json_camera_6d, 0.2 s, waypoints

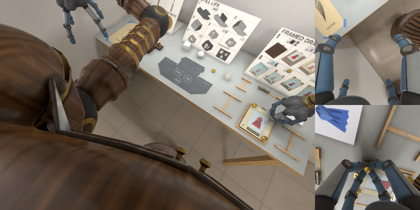R 690 67 749, 1 43 91, -91 37 -17, 18, tips 0 -19 179, 19 -1 178, 0 19 178, -19 0 179. L -358 -398 660, 0 43 90, 89 41 -20, 195, tips 0 110 179, 110 0 179, 0 -110 179, -110 0 179. Base. Camera 742, 0 -43 -90
{"right": {"position": [0.690, 0.067, 0.749], "rotation": [0.408, 0.825, -0.390, -0.913, 0.372, -0.169], "gripper": 0.018, "thumb": [0.000, -0.019, 0.179], "index": [0.019, -0.001, 0.178], "middle": [0.000, 0.019, 0.178], "ring": [-0.019, 0.000, 0.179]}, "left": {"position": [-0.358, -0.398, 0.660], "rotation": [0.455, -0.804, 0.383, 0.890, 0.410, -0.198], "gripper": 0.195, "thumb": [0.000, 0.110, 0.179], "index": [0.110, 0.000, 0.179], "middle": [0.000, -0.110, 0.179], "ring": [-0.110, 0.000, 0.179]}, "base": [0.000, 0.000, 0.000]}

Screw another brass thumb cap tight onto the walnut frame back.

{"right": {"position": [0.690, 0.067, 0.748], "rotation": [0.010, 0.904, -0.427, -1.000, 0.012, 0.001], "gripper": 0.002, "thumb": [0.000, 0.000, 0.168], "index": [-0.005, 0.000, 0.164], "middle": [0.000, -0.006, 0.163], "ring": [0.008, 0.000, 0.162]}, "left": {"position": [-0.358, -0.397, 0.660], "rotation": [0.455, -0.804, 0.382, 0.890, 0.409, -0.198], "gripper": 0.195, "thumb": [0.000, 0.110, 0.179], "index": [0.110, 0.000, 0.179], "middle": [0.000, -0.110, 0.179], "ring": [-0.110, 0.000, 0.179]}, "base": [0.000, 0.000, 0.000]}
